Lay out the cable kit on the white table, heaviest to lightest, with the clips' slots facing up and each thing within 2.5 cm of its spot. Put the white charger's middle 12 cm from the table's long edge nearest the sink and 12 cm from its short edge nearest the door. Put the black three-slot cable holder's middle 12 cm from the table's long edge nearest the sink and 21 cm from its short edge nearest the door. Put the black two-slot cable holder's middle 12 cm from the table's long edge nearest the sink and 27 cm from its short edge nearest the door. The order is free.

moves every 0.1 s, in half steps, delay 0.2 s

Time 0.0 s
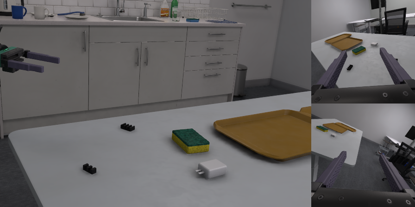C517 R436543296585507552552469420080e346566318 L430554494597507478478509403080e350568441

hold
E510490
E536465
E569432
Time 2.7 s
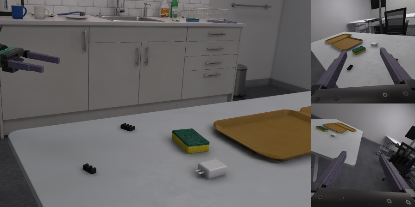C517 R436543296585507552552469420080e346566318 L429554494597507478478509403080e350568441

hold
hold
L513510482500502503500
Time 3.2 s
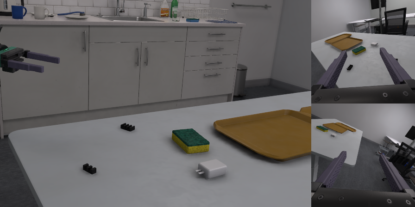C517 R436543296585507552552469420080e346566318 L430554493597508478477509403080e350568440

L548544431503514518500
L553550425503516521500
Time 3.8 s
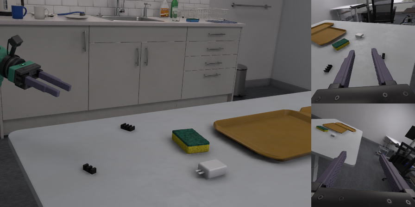C517 R436543296585507552552469420080e346566318 L446569470588530463460506409040e350568438

L549560426509522526500
L548564428511520525500e525512532
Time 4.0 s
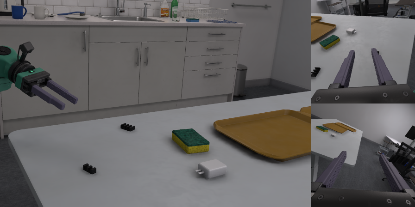C517 R436543296585507552552469420080e346566318 L452575462582539457452504412040e351569441

L547566432512518523500e535514530
L543568440510516522500
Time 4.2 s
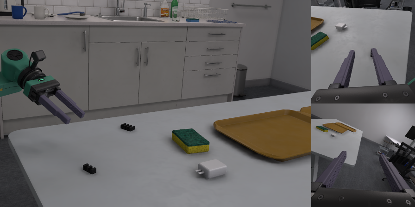C517 R436543296585507552552469420080e346566318 L457582454574548453445503416040e354570444

L537566447509514518500
L525556464505510512500
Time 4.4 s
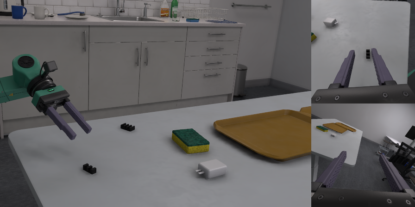C517 R436543296585507552552469420080e346566318 L462590447567555451440501420040e358571447

L516542482505506507500
L506522492
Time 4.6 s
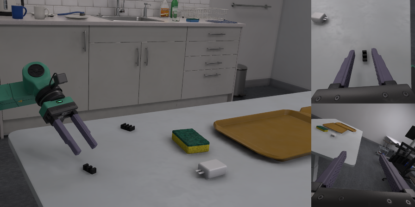C517 R436543296585507552552469420080e346566318 L465596443562560449437500422040e361572449

L501506498502502501500
hold
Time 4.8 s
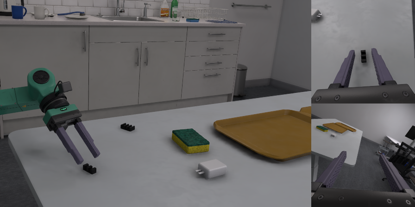C517 R436543296585507552552469420080e346566318 L466599442561561449436500423040e362573449

hold
L503510500
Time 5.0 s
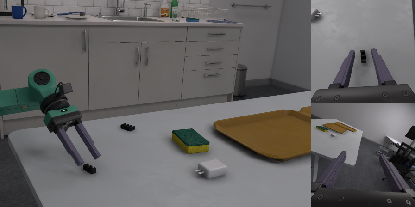C517 R436543296585507552552469420080e346566318 L466599442561561449436500424040e362573450

L504520498500498500500
L504520498
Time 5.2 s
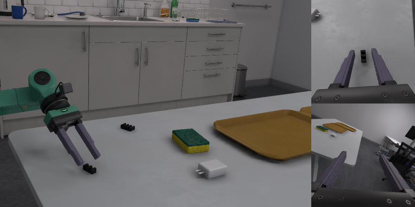C517 R436543296585507552552469420080e346566318 L466600442560561449436500424040e363573450

L503516497
hold
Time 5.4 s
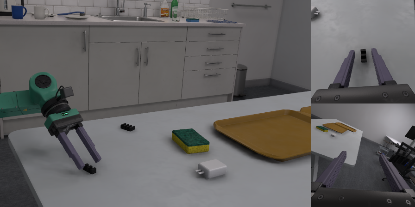C517 R436543296585507552552469420080e346566318 L467602442561561450436500423040e363573449

L500502500
hold
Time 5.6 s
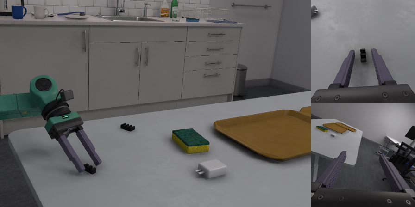C517 R436543296585507552552469420080e346566318 L467603441561561450436500423040e363573449

L500500500500500500460
hold
hold
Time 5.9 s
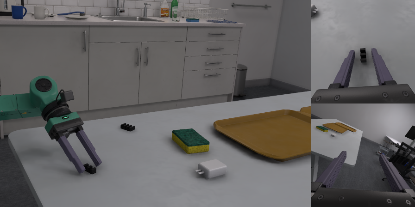C517 R436543296585507552552469420080e346566318 L467603441561561450436500423040e363573449

hold
L499490504
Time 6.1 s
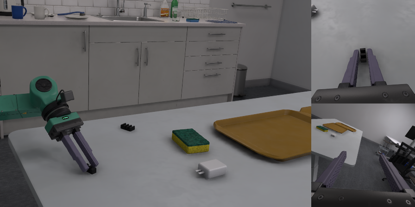C517 R436543296585507552552469420080e346566318 L467603441561561450436500423013e363573449

L499472507500498500500e503502503
L501460511500492500500
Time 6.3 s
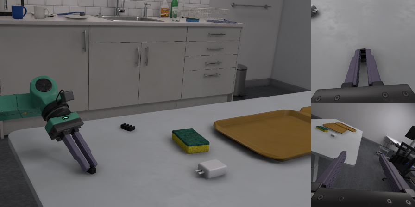C517 R436543296585507552552469420080e346566318 L467603441561561450436500423013e363573449

L503458518500484500500
R500498500 L503464524500482500500
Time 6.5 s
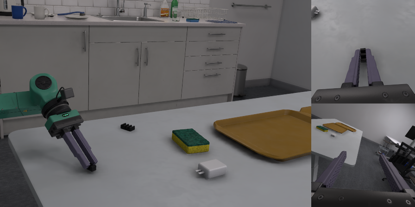C517 R436543296585507552552469420080e346566318 L467599442562561451437500422013e363573449

L502472523498484499500
L501482514498490499500
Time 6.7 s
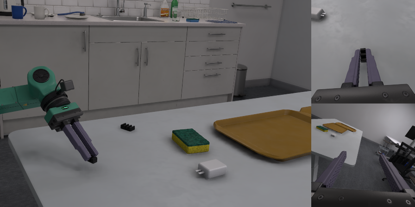C517 R436543296585507552552469420080e346566318 L467595445565562455443500418013e362573449

L500492506500496500500
hold
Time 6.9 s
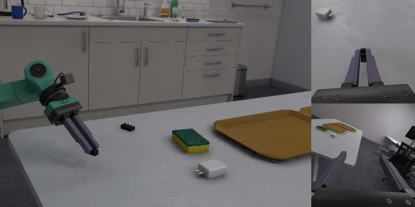C517 R436543296585507552552469420080e346566317 L467593447567561458447500415013e361573449

hold
L502494525500494500500
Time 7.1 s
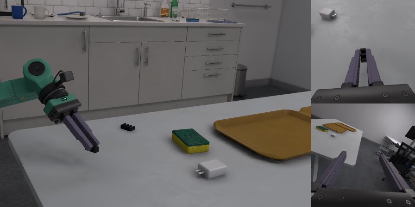C517 R436543296585507552552469420080e346566317 L467592447567561459448500415013e361573449

L504490551500486500500
L506488570500476500500e504500501
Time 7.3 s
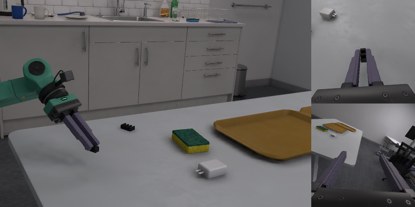C517 R436543296585507552552469420080e346566317 L468592448568561459448500414013e362573449

L506488583500468500500e504502495
L504492585500464500500
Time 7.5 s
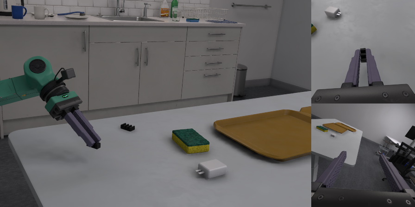C517 R436543296585507552552469420080e346566317 L468591454570561463454500411013e362573450

L506496583500464500500
L505500580500464500500
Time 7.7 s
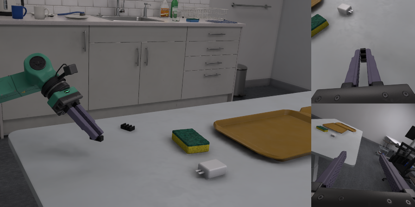C517 R436543296585507552552469420080e346566318 L469590464574561472465499406013e362573450

L505502578502464501500
L504506576503462500500e512506489
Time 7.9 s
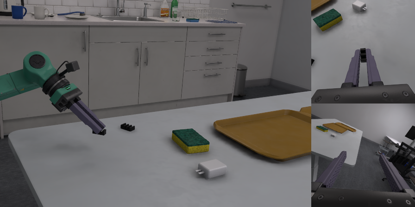C517 R436543296585507552552469420080e346566318 L469589472577561482478499402013e363573450

L504510579501462498500e515508489
L502516581500464500500e518508494
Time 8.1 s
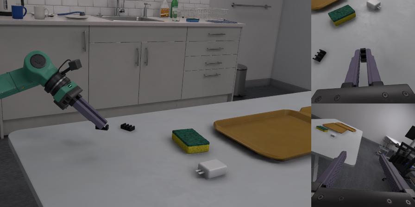C517 R436543296585507552552469420080e346566318 L470590481578562493491500400013e364574449

L501524582500466500500e521508497
L502536578500468500500
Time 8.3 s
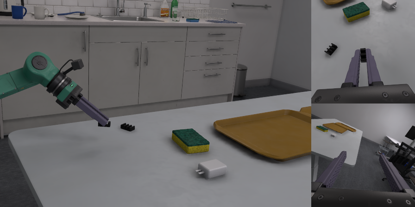C517 R436543296585507552552469420080e346566318 L470591489579561504505499400013e366575449

L501546567500472500500
L501544543502482501500
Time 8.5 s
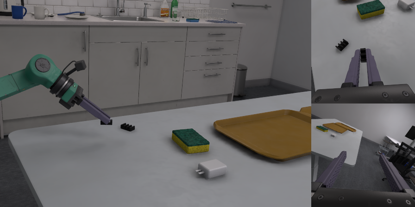C517 R436543296585507552552469420080e346566317 L471594498578561513517499402013e369575448

L499536517
L499522504
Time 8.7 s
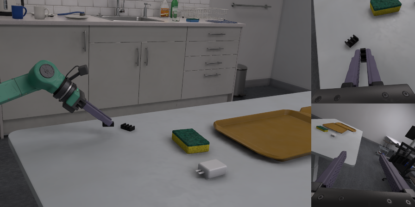C517 R436543296585507552552469420080e346566317 L471599505576561520527499404013e370576448

L500508500500500500515
hold
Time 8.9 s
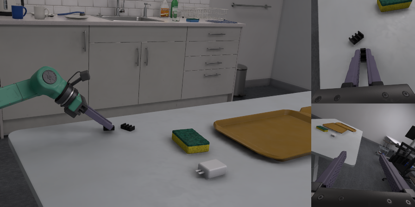C517 R436543296585507552552469420080e346566317 L471603506576562522528500404013e370576448

hold
hold
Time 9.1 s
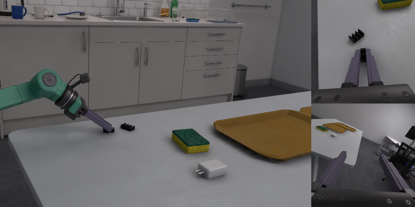C517 R436543296585507552552469420080e346566317 L471603506576561522528500404013e370576447

hold
hold
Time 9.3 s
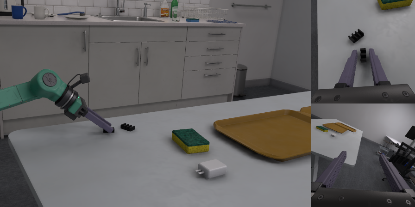C517 R436543296585507552552469420080e346566317 L471603506576562522528500404028e370576447

L497480500
L497460500
L505454504500490503500
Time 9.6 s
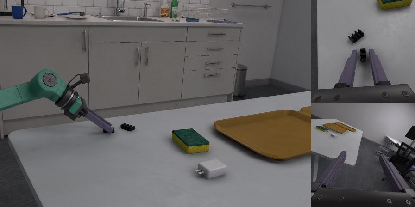C517 R436543296585507552552469420080e346566318 L471603506576562522528499404028e370576448

L515458510499478504538
L524472515499470504500
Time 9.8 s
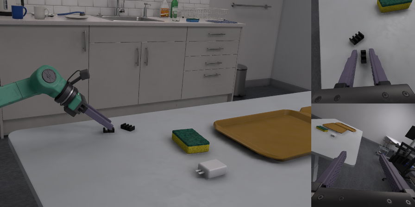C517 R436543296585507552552469420080e346566318 L471598506575562523529500404028e371576449

L525488516498466506500
L524496515496464507500
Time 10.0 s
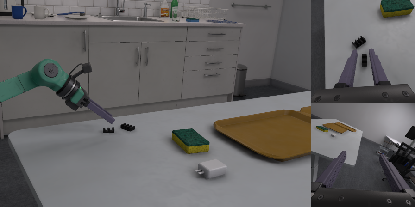C517 R436542296585507552552469420080e346566318 L473594507572563529538500408028e375577449

L523498517495464506500e522492542
L521502515496468505500e478454622
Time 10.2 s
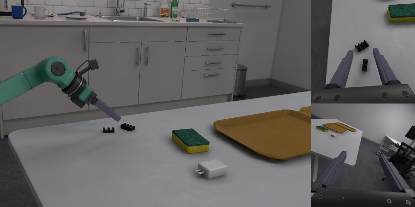C517 R436543296585507552552469420080e346566318 L476593509566565538550500413066e381578448

L517508511496472505500e471420659
L514516509493472505500e500410639
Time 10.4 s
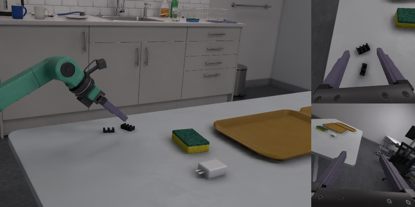C517 R437543296585507552552469420080e346566317 L478593511559567545561500421066e379574460

L516520509493470505500e533418604
L515520510495470503500e545440564
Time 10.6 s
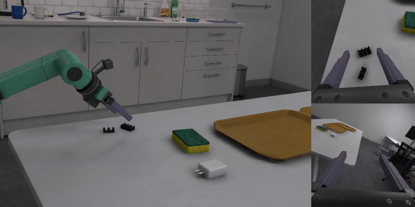C517 R436542296585507552552469420080e346566318 L480594512553569550569500427066e378564475

L511516509496476502500e538462535
L505512507497486500500e524480518
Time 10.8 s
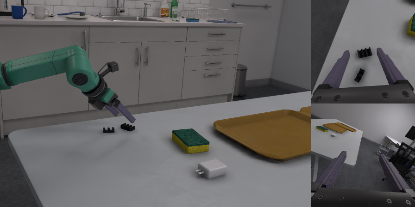C517 R436542296585507552552469420080e346566318 L482597513545570555577501436066e383557483

hold
hold
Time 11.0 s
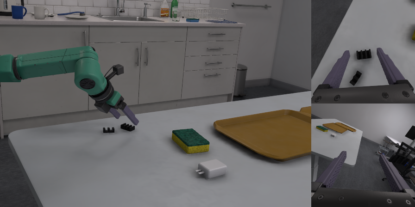C517 R437543296585507552552469420080e346566317 L483599514540571557582500442066e386555485

hold
L498498499
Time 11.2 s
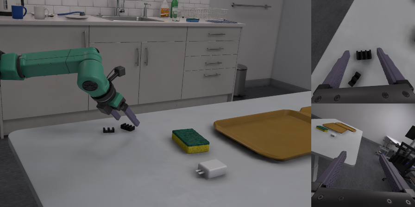C517 R437543296585507552552469420080e346566317 L483599515540571558582500443066e387555485

L500504500499500502500
L503514503
